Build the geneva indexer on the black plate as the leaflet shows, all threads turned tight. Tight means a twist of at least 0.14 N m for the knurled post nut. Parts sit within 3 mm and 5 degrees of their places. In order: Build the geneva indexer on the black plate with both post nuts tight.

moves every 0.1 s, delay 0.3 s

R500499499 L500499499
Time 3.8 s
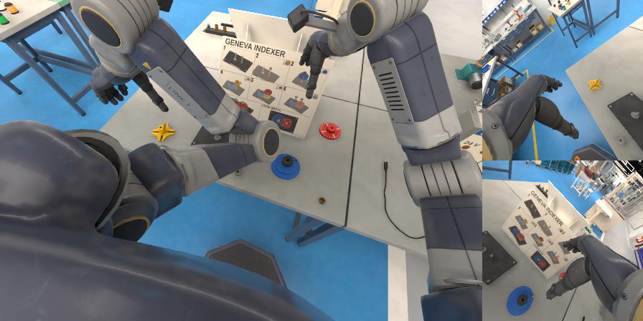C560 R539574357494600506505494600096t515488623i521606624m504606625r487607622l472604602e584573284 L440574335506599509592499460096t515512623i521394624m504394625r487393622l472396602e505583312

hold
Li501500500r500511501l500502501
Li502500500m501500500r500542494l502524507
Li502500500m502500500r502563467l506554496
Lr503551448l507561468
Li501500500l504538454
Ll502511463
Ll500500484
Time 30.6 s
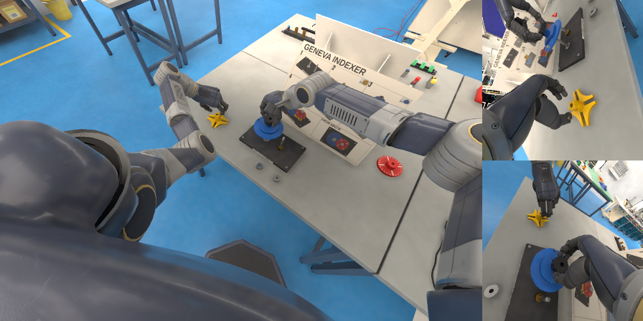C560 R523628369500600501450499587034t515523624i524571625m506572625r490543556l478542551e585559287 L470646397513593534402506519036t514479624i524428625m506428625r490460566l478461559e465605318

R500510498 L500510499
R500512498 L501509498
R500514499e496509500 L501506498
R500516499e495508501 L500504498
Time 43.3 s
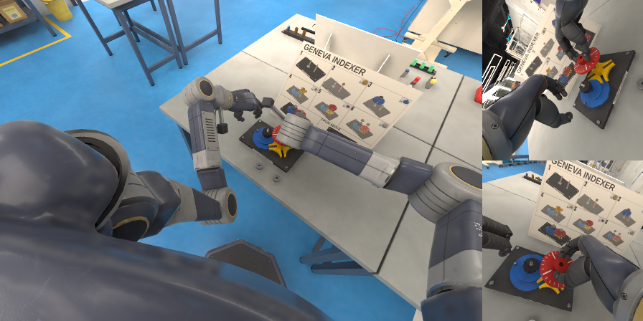C560 R536631357482595527571494570028t516525624i523568625m506568625r489543556l478541551e590578279 L504627372514594532406522475036t515479625i523428625m506428625r490460566l478461559e481619286

R500504498499496500500
R501507499499496499500
R500509499499497499500
R500510499500498500500
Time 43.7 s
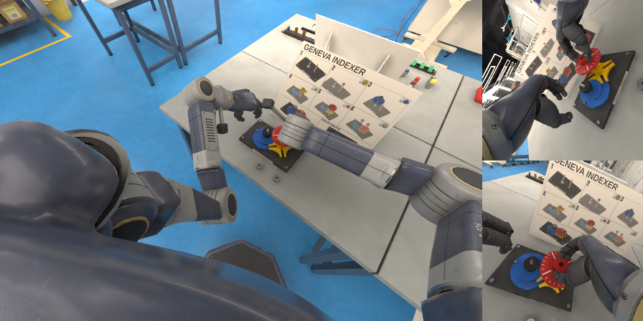C560 R536632357481595525569495573028t516525624i523568625m506568625r489543556l478541551e591578278 L504627372514594532406522475036t515479625i523428625m506428625r490460566l478461559e481619286

R500512499
R501514498e498504500
R500513498
R500510499t500520494m500490497
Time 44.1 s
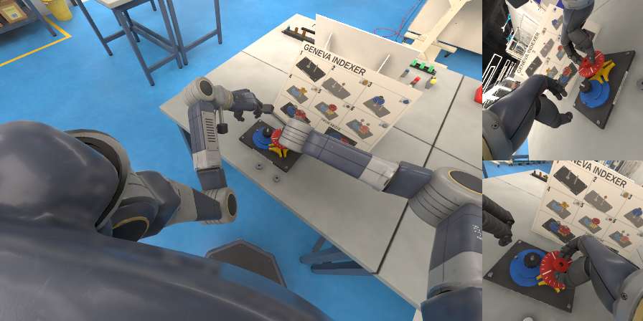C560 R536637357480595524566495575028t516525624i523568625m506568625r489543556l478541551e591580277 L504627372514594532406522475036t515479625i523428625m506428625r490460566l478461559e481619286

R500508499
R500504499
hold
hold
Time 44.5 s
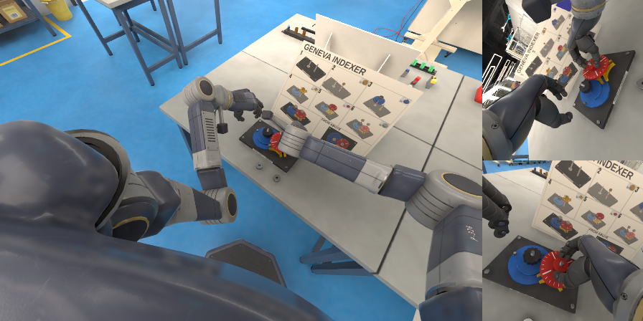C560 R536642357480595524566495575028t515525624i523568625m506569625r489543556l478541551e590582277 L504627372514594532406522475036t515479625i523428625m506428625r490460566l478461559e481619286

Rt500515496i499493498m500492497
Rt500505499i500498499m500497499
Rt500499500i500501500m500501500
Rt500498500i500502500m500502500
R500497498t500497500i500503500m500504500
R500492498t500496500i500504500m500504500
R501483499t500495500i500506500m500505500r500498504l500500503
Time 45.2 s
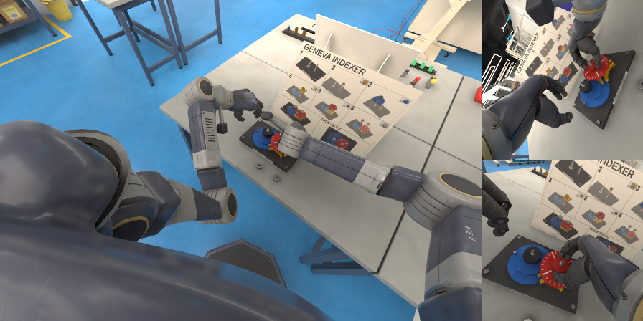C560 R536642357480595524566495575031t516524624i524570625m506570625r489543556l478541551e590582277 L504627372514594532406522475036t515479625i523428625m506428625r490460566l478461559e481619287

R503477498500500499500i500503500r500499504l500499503 L500499497
R510474494500499498500r500498507l501498506e511485499 L502498491498499500500
R519473490500498496500l501499503e518483493 L505497483496497500500
R530476484501498494500r500500504l500500503e526485484 L510495470494494501500
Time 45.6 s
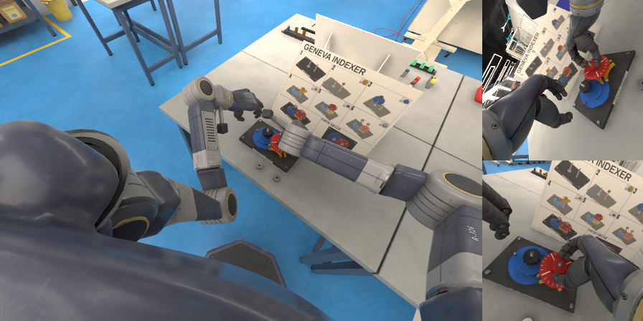C560 R537637357481595524566495575041t515519624i524575625m506575625r490541558l478541552e591580277 L504627372514594532406522475036t515479625i523428625m506428625r490460566l478461559e481619286

R539481479501497494500r500500502l500500502e531486476 L513496458491492502500
R545487477501497493500i500501500r500500502e533489469 L515502453489491503500
R546490477501497493500e531488466 L515510453489490503500
R546493477501497493500r500500502l501500501e528487464 L512523459489490503500
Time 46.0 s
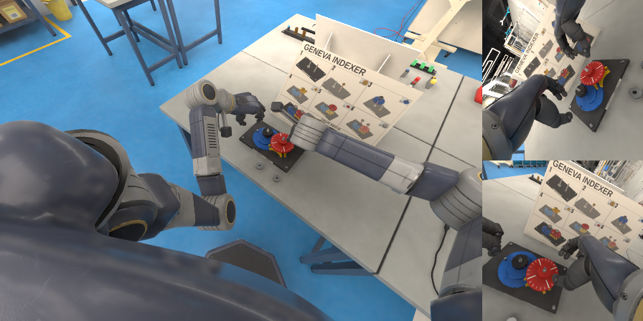C560 R547627352487596524563489577043t515518624i524575625m506576625r490541564l478540557e603573270 L507626362511596525407519468036t515479625i523428625m506428625r490460566l478461559e478622278

R546495477500497492500e526487462 L509533468489490503500
R546497477500497492500e523489459 L506538479490491503500
R546497477500497493500l500499501e520488457 L504537488492493503500
R546498477500497493500e517484457 L502529494495496502500
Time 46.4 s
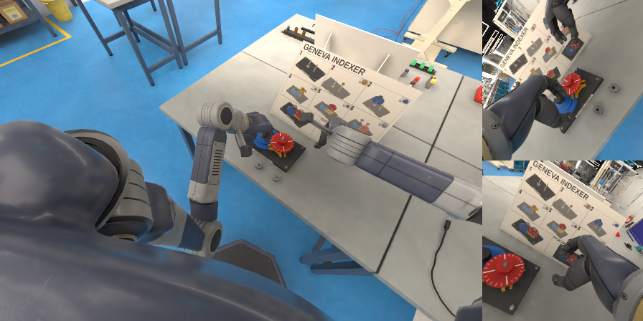C560 R568623342496597525558482579044t515518624i524576625m506576625r490540566l479540559e615567255 L512633343504599510413508452036t515479625i523428625m506428625r490460566l478461559e465627266

R546499477500497493500e512485459 L500519497498498500500
R546499477501497492500e509487458 L499510499
R546501477501497492500e506487459 L499505499500500500500
R546502477500497493500e503487461 L499502499
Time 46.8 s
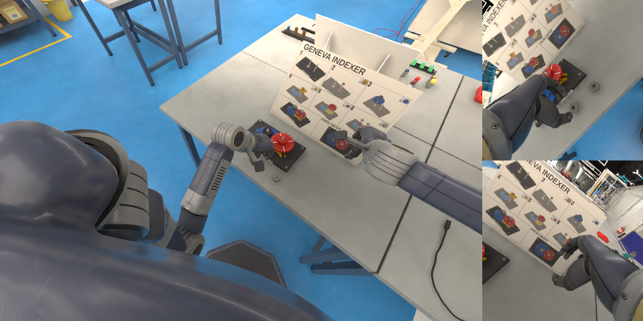C560 R590622332506596526552475582044t515518624i524576625m506576625r490540566l478539560e623561235 L514648338499600500417499444036t515479625i523428625m506428625r490460566l478461559e457627263

R546503477499497493500e500491464
R543506478500497493500e498495468
R537508481500497494500e497498475
R525508487500498495500e498501482 L499499500
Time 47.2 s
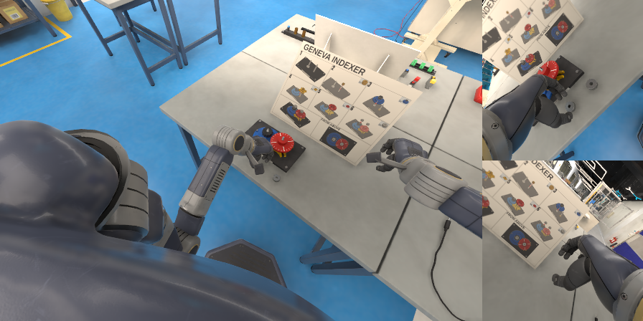C560 R611623322515595527544469584044t515518624i524576625m506576625r490540566l478539560e624556217 L514650338499600500418499443036t515479625i523428625m506428625r490460566l478461559e456627263

R514506492
R505503496500500499500
R500500499
hold
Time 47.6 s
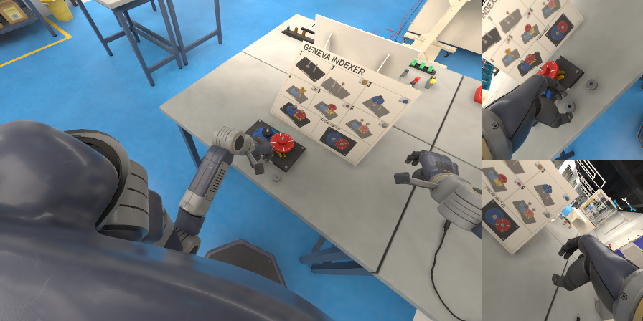C560 R625627315522594527539466586044t515518624i524576625m506576625r490540566l478539560e623556209 L514650338499600500418499443036t515479625i523428625m506428625r490460566l478461559e456627263

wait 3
R498499500 L498500500
hold
R498499500
hold
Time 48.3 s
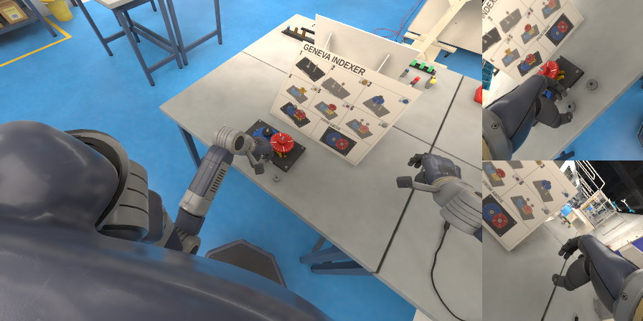C560 R627627315523594527539466586044t515518624i524576625m506576625r490540566l478539560e623556209 L514650338499600500418499443036t515479625i523428625m506428625r490460566l478461559e456627263

hold
L499502500
L499505500
L499509500
L499512499
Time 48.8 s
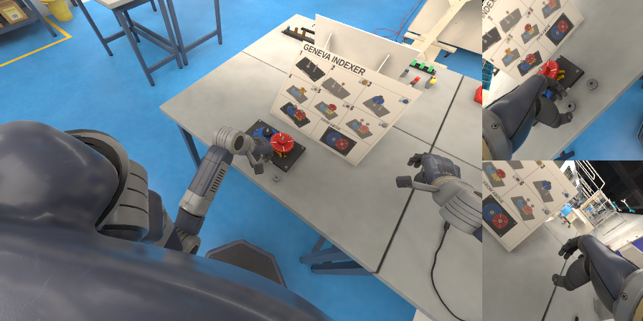C560 R626627315523594527539466586044t515518624i524576625m506576625r490540566l478539560e623556209 L514650338499600500418499443036t515479625i523428625m506428625r490460566l478461559e456627263

L499512499
L499510499500499499500
L499507500
L499504500
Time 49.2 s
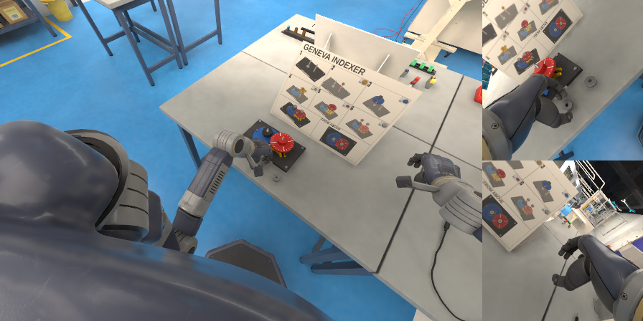C560 R626627315523594527539466586044t515518624i524576625m506576625r490540566l478539560e623556209 L514655338499600500418499443036t515479625i523428625m506428625r490460566l478461559e454627263

hold
hold
hold
Lt500494500i500505500m500505500
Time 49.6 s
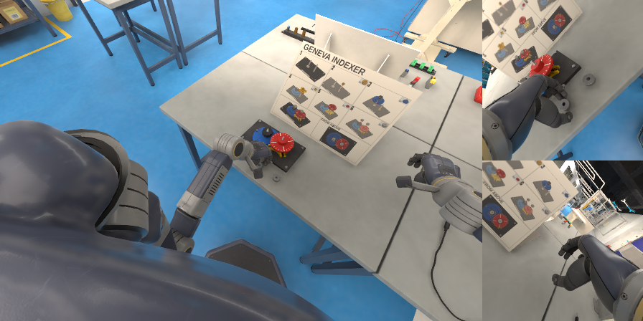C560 R626627315523594527539466586044t515518624i524576625m506576625r490540566l478539560e623556209 L514657338500600500418500443036t515479625i523428625m506428625r490460566l478461559e452627262

L498500500500501500500
Lt500494500i500505500m500505500
L499499499500500500500t500495500i500505500m500505500
Lt500496499i500502500m500502500
Lt501486495i499506498m500506497r500500498l501500499
L499496500t502475491i499510496m499511495r500500497l501500497
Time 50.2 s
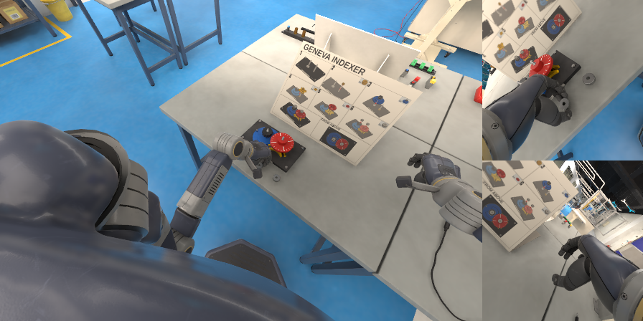C560 R626627315523594527539466586044t515518624i524576625m506576625r490540566l478539560e623556209 L514657338500600500418500443025t516473625i523433625m506433625r490460566l478461559e453627262

L499490500500499500500t502476491i499511496
L500479501500496500500t502475491i498513496m499513495r500500497l501500497
L500469503500494500500t502473490i498514496r500500497l501500498
L502461509500490500500t502474490l500500498
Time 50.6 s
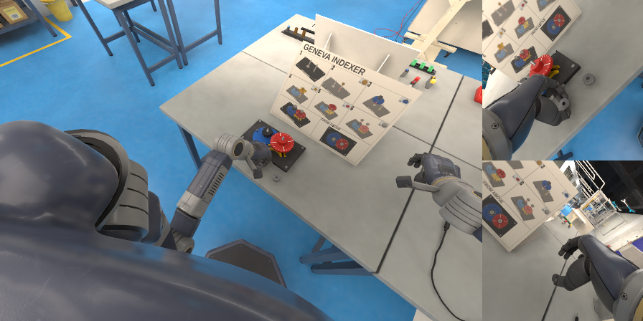C560 R626627315523594527539466586044t515518624i524576625m506576625r490540566l478539560e623556209 L514656338500600500418500443019t516469624i524435625m506435625r490460564l479461558e453627263

L504457517500486500500t502475490i498513496r500500497l500500498
L507460526500484500500t502477491i498512496m500512495l500500498
L509467535500484500500t502479493i498511497m500511496r500499497l500499498
R499499500 L511477542500484500500t502480493i498510497m500510496l500499498
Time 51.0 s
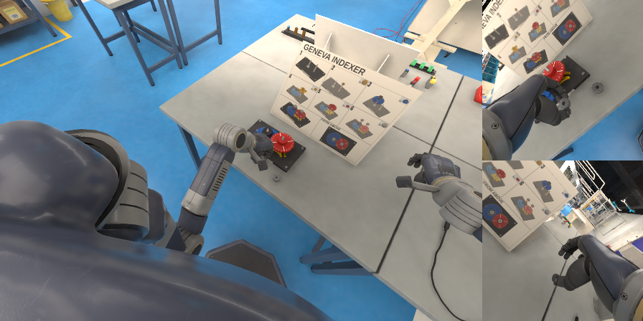C560 R626627315523594527539466586044t515518624i524576625m506576625r490540566l478539560e623556209 L515642341500600500426500433019t515469624i524435625m505435625r491460561l479461555e466626266

L511487544500484500500t502481493e542480524
L509499539501486500500t502482494m500509496r499499499l500499499e528484517
L507508530501489500500t501483494i499509497
L504512517501493500500t501482494i499510497r499499499l500499499
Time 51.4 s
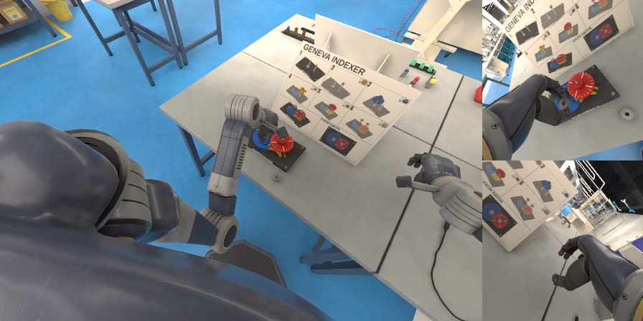C560 R626627315523594527539466586044t515518624i524576625m506576625r490540566l478539560e623556209 L519629358500600499444499417019t515469624i523435625m506435625r491459557l479460552e487619277

L501513507501497500500t501481494r500499499l500499499
L499510501501499500500t502479493i499511497m500510496
L499505499r500498499
L500502499
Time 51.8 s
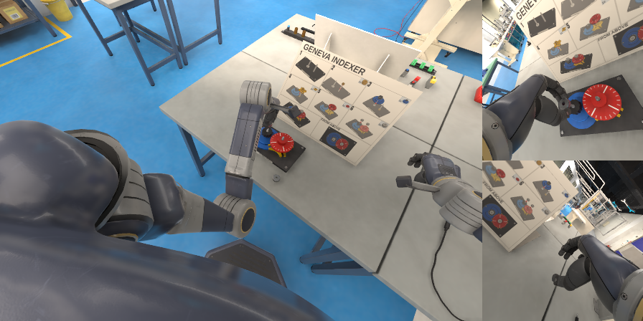C560 R626627315523594527539466586044t515518624i524576625m506576625r490540566l478539560e623556208 L522632369500600499457499410019t515469624i523435625m506435625r490458557l478459551e491616280

hold
Li498510497
hold
Lt502480493
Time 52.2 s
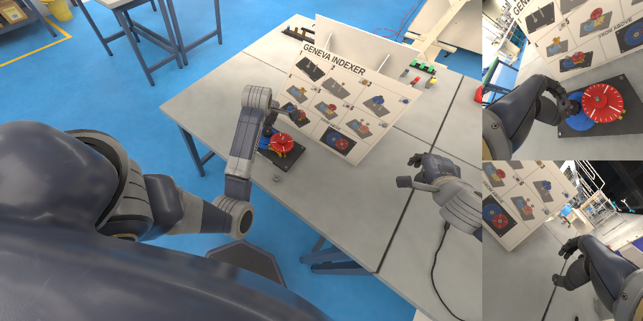C560 R626627315523594527539466586044t515518624i524576625m506576625r490540566l478539560e623556208 L522635369500600500457500410019t515469624i524435625m506435625r490457556l478458551e490617280

L498500500
L498502500
L499504499
L499505499
L499506499
L498506499
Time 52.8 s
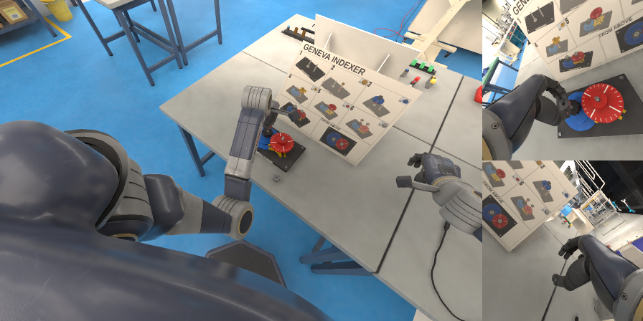C560 R626627315523594527539466586044t515518624i524576625m506576625r490540566l478539560e623556208 L522635369500600500457500410019t515469624i524435625m506435625r490457556l478458551e490617279

L499505499
L499504499
L499503500
hold
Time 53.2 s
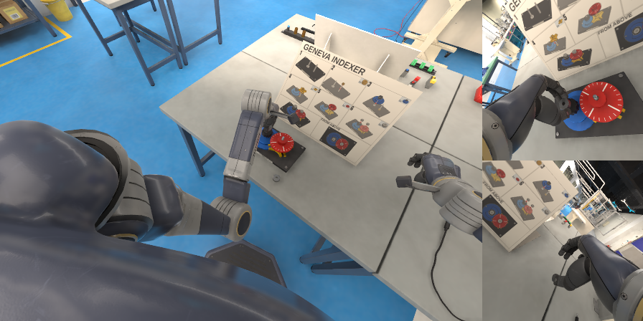C560 R626627315523594527539466586044t515518624i524576625m506576625r490540566l478539560e623556208 L522638369500600500457500410019t515469624i524435625m506435625r490457556l478458551e489618279

hold
L499501500
hold
hold
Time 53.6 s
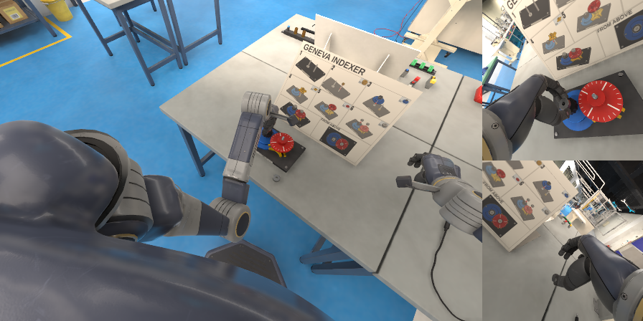C560 R626627315523594527539466586044t515518624i524576625m506576625r490540566l478539560e623556209 L522639369500600500457500410019t515470624i524435625m506435624r490457556l478458551e488618279

L499501500500517500500
L499501500500536500500
L499501499500545500500
L499501499500548500500e504488533
L499501499499550500500
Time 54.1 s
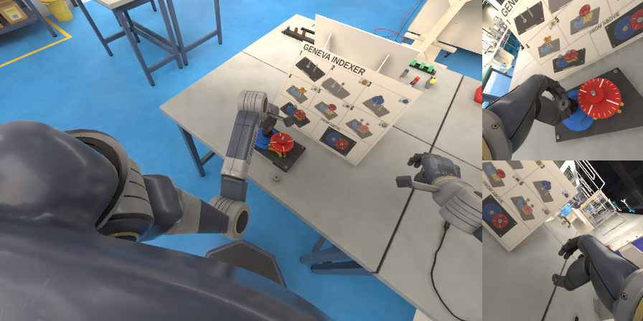C560 R626627315523594527539466586044t515518624i524576625m506576625r490540566l478539560e623556209 L522639369500600500436500424019t516470624i524435625m506436624r490457556l478458551e487618282

L500500499499550500500
L500500499500550499500t501478493i498511497
L499500499500549499500
L499500499500546499500
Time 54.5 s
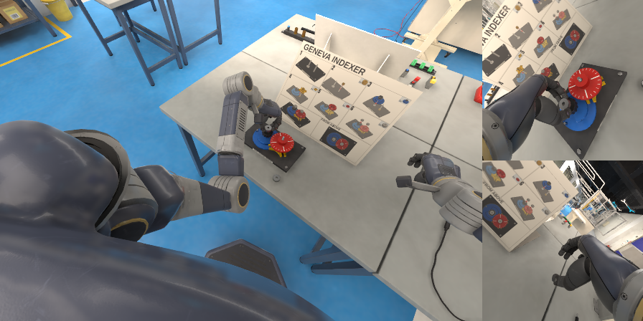C560 R626627315523594527539466586044t515518624i524576625m506576625r490540566l478539560e623556208 L522639369499600500401499487019t516470624i523436625m506436624r490457556l478458551e488611298

L499500499500539500500t501478492i499509496m501508497
L499500498499522500500
L499500498499507500500t501479493i499509497m500507498
Lt501478492m500508497
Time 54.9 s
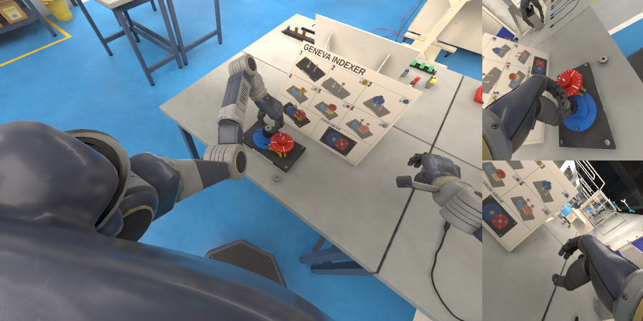C560 R626627315523594527539466586044t515518624i524576625m506576625r490540566l478539560e623556208 L522639369500600500415499552019t516471624i523436625m506436624r490457556l478458551e486601314

Lt502475491i499510497m500510496
Lt502481494i499508498m500507497
Lt501494498i500503499m500503499
L499500498500498500500t500501500i500499500m499499500
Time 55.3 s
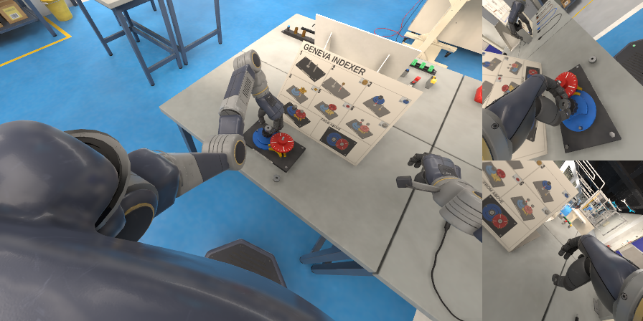C560 R626627315523594527539466586044t515518624i524576625m506576625r490540566l478539560e623556208 L522639369500600500418500558019t514470624i523436624m507436625r490457556l478458551e486599315

L499500498500495500500t500502500i500497500m500498500
L499499499500490500500t501503500i500496500m500497500
L499499499500475500500i500496500m500496500e505514481
L499499499501460500500t501502500i499500500
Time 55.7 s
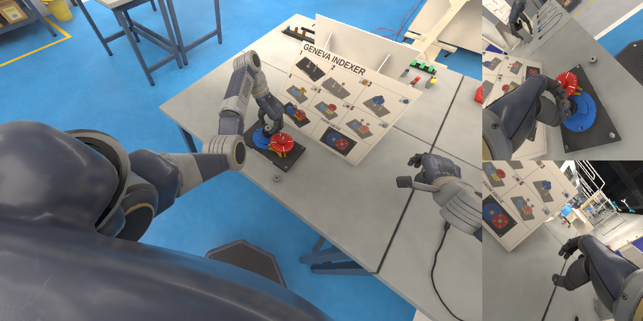C560 R626627315523594527539466586044t515518624i524576625m506576625r490540566l478539560e623556208 L522639369500600500417500555023t514473624i524435624m506434625r490457556l478458551e486600315

L499499499501451500500i500501500m500499500
L499499500500448500500t500502500i500500501m500499500r500502504l500501503
L499499500500446500500i500498500e502521457
L499500500500446500500i500497500r500502507l501502506
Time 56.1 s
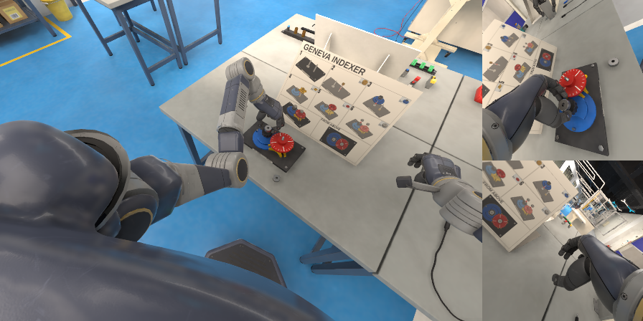C560 R626627315523594527539466586044t515518624i524576625m506576625r490540566l478539560e623556208 L522639369499600500400499504029t515475624i523433624m506431625r490457556l478458551e488609302

L499500499500446500500i500498500r500500504l500501504
L499500499501446500500r500500504l500500503
L499499500501446500500r500500502l500500502e509500475
L500499500500446500500r500500502
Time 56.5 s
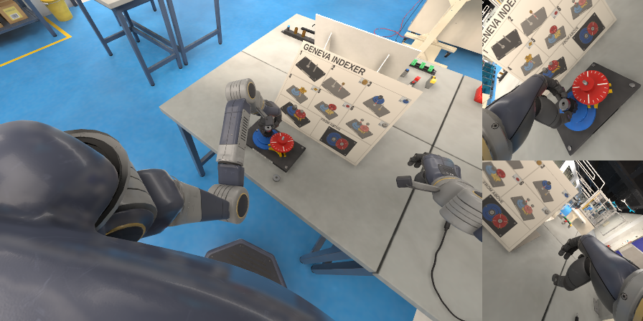C560 R626627315522594527539466586044t515518624i524576625m506576625r490540566l478539560e623556208 L522639369500600499429499429032t515477624i523430625m506430625r490459562l478460556e487617284

L501500499500446501500r500500502
L500500499500445501500l501500501
L500499500500445501500r500501501
L500499500500446501500r500501501
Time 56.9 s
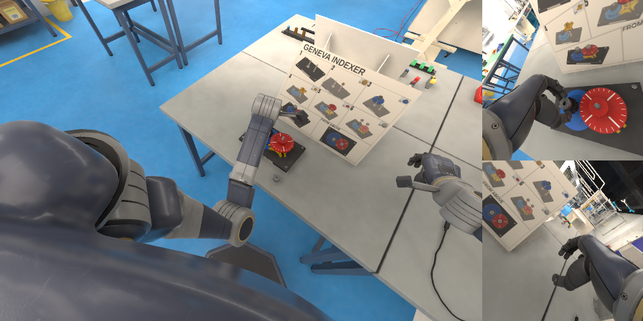C560 R626627315523594527539466586044t515518624i524576625m506576625r490540566l478539560e623556209 L522639369501600500504500400032t515477624i523430625m506430625r490459565l478460558e493616276

L499499500499446501500l500501501
L499499499499446501500
L499498500500450501500
L499498500500458501500
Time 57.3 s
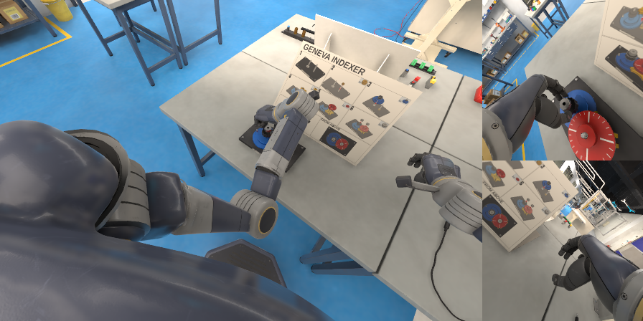C560 R626627315523594527539466586044t515518624i524576625m506576625r490540566l478539560e623556209 L522640369501600500577499436032t515477624i523430625m506430625r490460566l479460559e506604283

L498498499500475500500
L498498499
hold
L499499499500500500500
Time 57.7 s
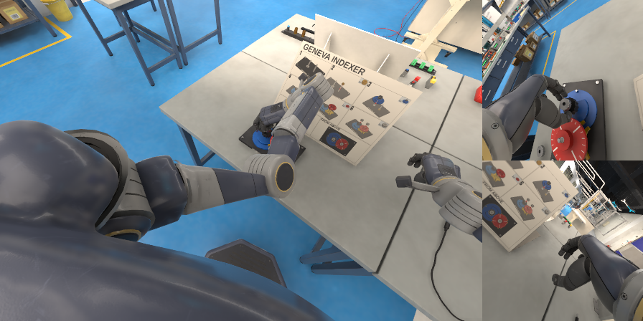C560 R626627315523594527539466586044t515518624i524576625m506576625r490540566l478539560e623556208 L522639369499600500600501490032t515477624i523430625m506430625r490460566l478461560e511589297

hold
hold
hold
hold
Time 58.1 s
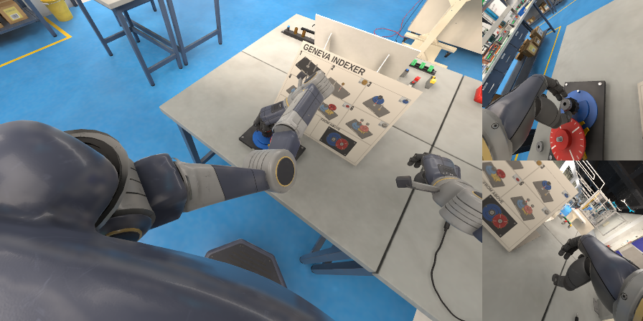C560 R626627315523594527539466586044t515518624i524576625m506576625r490540566l478539560e623556208 L522639369499600500600501491032t515477624i523430625m506430625r490460566l478461560e512589298

Lt500496500i500504500m500504500
hold
L498500500500501499500t500496500
L498500500500502499500t500496500i500503500m500503500
L499500500500505500500i500501500m500501500
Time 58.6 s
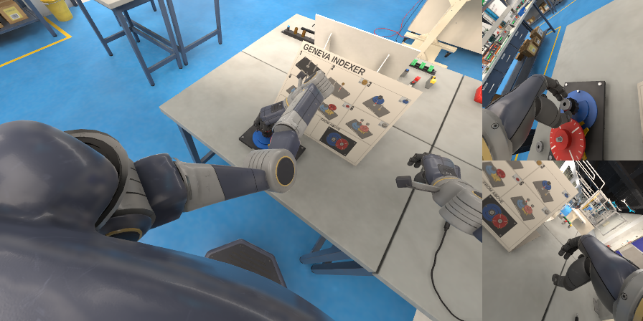C560 R626627315523594527539466586044t515518624i524576625m506576625r490540566l478539560e623556208 L522639369499600500600501491026t515474624i523433625m506433625r490460566l478461560e512589298

L499500500500510500500t501486496i499505498m500505498r500500498l500499498
L498500499500523500500t503475491i499511496m500510495r500500497l501500497e498518478
L498500499500537500500t503473490i499512496m500512495l501499497
L498499499500546500500i499513496m499512495r500500497l501499497
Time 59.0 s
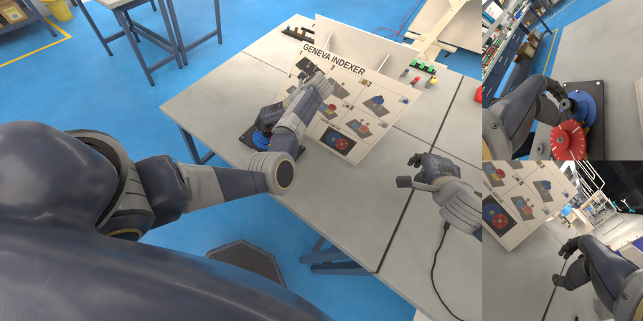C560 R626627315523594527539466586044t515518624i524576625m506576625r490540566l478539560e623556208 L522639369500600500598500483022t515472624i523435625m506435625r490460566l478461559e511591295

L498499500500549500500t502474490m499512496r500500497
L498500500500550500500t502475491r500500497l500500498
L498500500501551500500t501477492i498511497m500510497r500500497l500500498e473527480
L498500500501552500500t501480493i498509498m500508497l500500498
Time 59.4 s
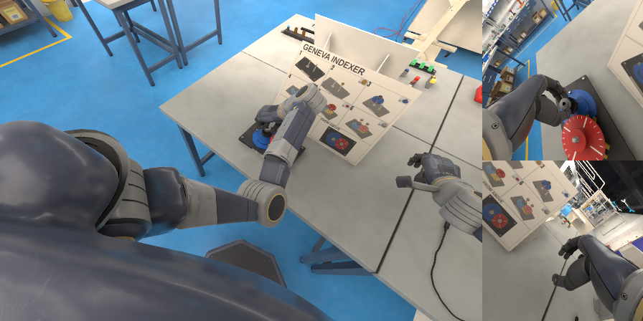C560 R626627315522594527539466586044t515518624i524576625m506576625r490540566l478539560e623556209 L522639369500600499568499427019t516470624i524436624m505436624r490460562l479460555e505606281

L498500500500551499500t501482494i498508498m500507497r500499497l500499498
L498500500499551499500t500484495i498507498m500506497l500499498
L499500500500551499500t500486496m500505498
L499500500500551499500t499488496i499507498r500499499l500499499
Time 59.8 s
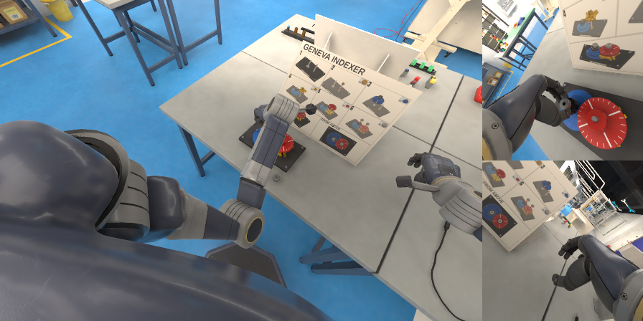C560 R626627315522594527539466586044t515518624i524576625m506576625r490540566l478539560e623556209 L522639369500600500496500400019t516470624i524435625m506436624r490460559l479460553e493616276

L499500500500551499500i499506498
L499500500499551499500r499499499e502489534
L499500500499551499500t500484496i499507498m500506498r499499499
L499500500499551499500t500481494i499510497m500508497
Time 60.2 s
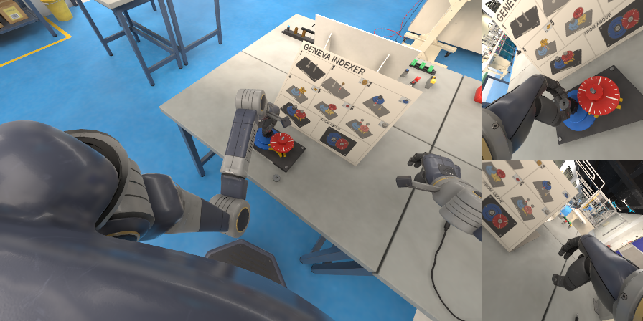C560 R626627315523594527538466586044t515518624i524576625m506576625r490540566l478539560e623556209 L522639369499600500427500431020t515471624i523435625m505436624r490458557l478458551e488617284

L499499499499552499500t500479493m500509496r500499499
L499499499499552499500i499511497e499472545
L499499500499551500500i499510498m500509497
L499499499499547500500
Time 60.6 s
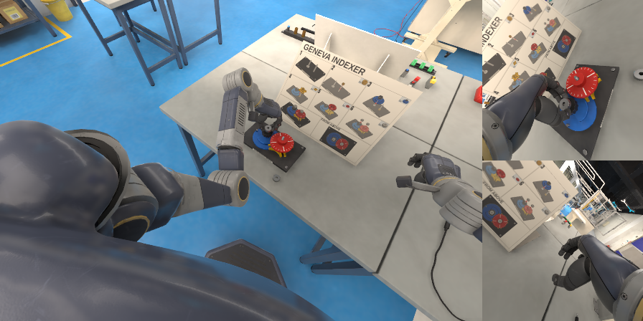C560 R626627315523594527539466586044t515518624i524576625m506576625r490540566l478539560e623556208 L522639369499600501400499502020t515471624i523436625m505436624r490458556l478458551e488609301

L499499499499539499500t501481494i498509497m500508497
L499499499500523499500t501483495i498508498m500507498
Lt501485496i499506498m501506498
L499499499500501500500t501487496m501505498
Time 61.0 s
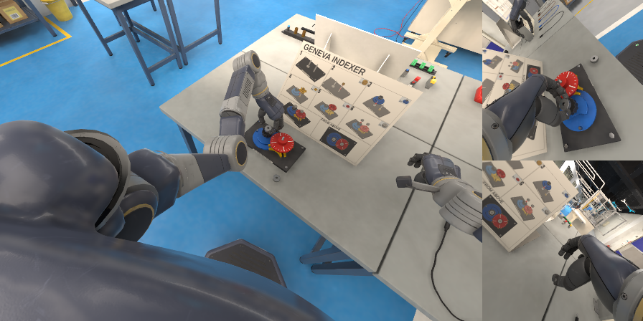C560 R626627315523594527539466586044t515518624i524576625m506576625r490540566l478539560e623556208 L522640369500600500425500566019t514471624i524436625m506436624r490457556l478458551e487596318

Lt501488497i499505498
Lt501489497m500505498
Lt501492498i499503499m500503499
Lt500497500i500501500m500501500
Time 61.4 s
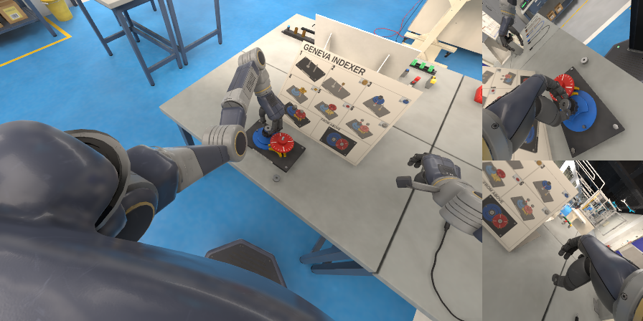C560 R626627315523594527539466586044t515518624i524576625m506576625r490540566l478539560e623556208 L522639369500600500430500571020t514471624i524436625m507436625r490457556l478458551e486594319

L499499499500499500500t500501500i501500500m500499500
L499499499500496500500t500502500i500498500m500498500
L498499499500490500500t500503500i500497500m500497500
L499499499501476500500t500503500i500496500m500496500
L499500499501463500500
L499499499500455500500i500498500r500500503l501502502e506527465
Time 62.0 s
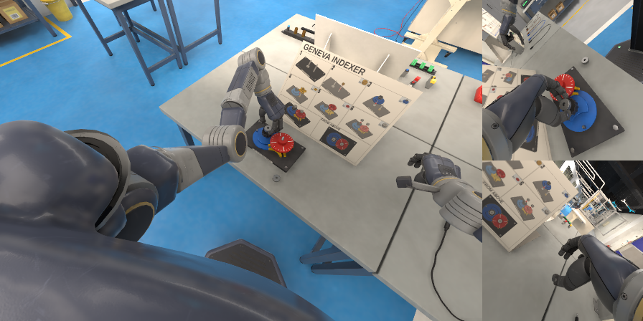C560 R626627315523594527539466586044t515518624i524576625m506576625r490540566l478539560e623556208 L522639369500600500427500568025t514474624i524434625m507434625r490457556l478458551e486596318

L499499499500451500500t501501500m500499500r500501504l500501503
L498500499500449500500i500499500r500502507l501502505
L498500500500449500500l500501504
L499500500500450500500m500499500r500500503e501516460
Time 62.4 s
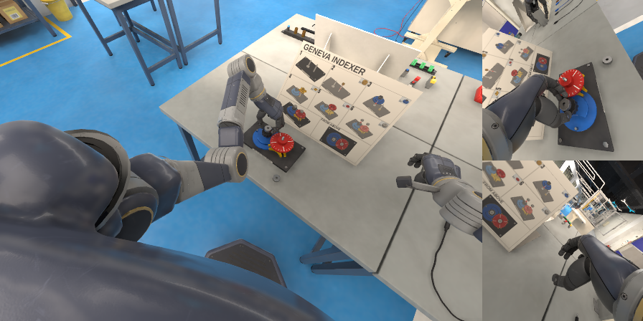C560 R626627315523594527539466586044t515518624i524576625m506576625r490540566l478539560e623556208 L523639369500600500401500516030t514476624i524431625m507430625r490458557l479459552e488608302

L500499499500450500500r500500502l500500502
L499499499500449500500r500500502
L499500500500449500500l500500502
L500500500500449501500r500500502e512497480
